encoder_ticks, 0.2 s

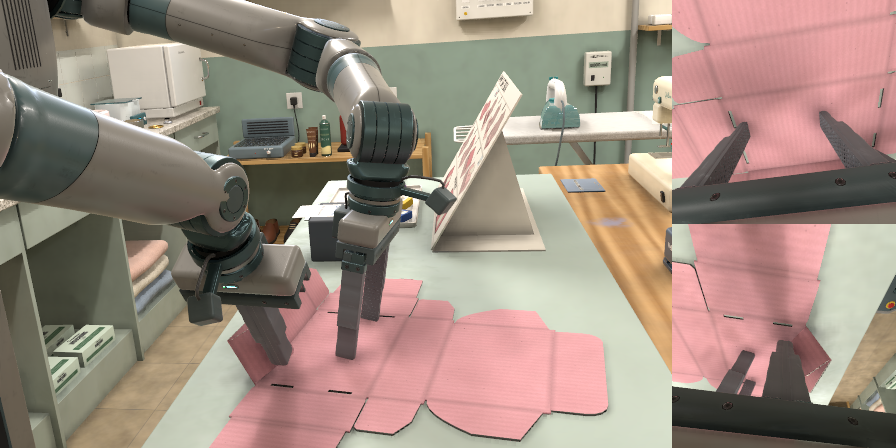R joints 78 44 -113 114 -106 37 -13, 500 -97 38, 4 49 -87, -100 8 0, 0. L joints 70 14 -94 81 81 -83 64, 569 16 16, -17 1 -99, -8 -100 0, 100. Torso joints 839. Base. Camera 762 -779 406, -25 92 -29, 97 24 -7
2933,2544,764,3346,842,2465,1904,0,2844,2203,982,2967,2966,1102,2773,100,839,0,0,2048

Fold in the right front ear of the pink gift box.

2953,2612,753,3343,935,2459,1779,14,2848,2209,980,2992,2955,1102,2793,100,838,0,0,2048
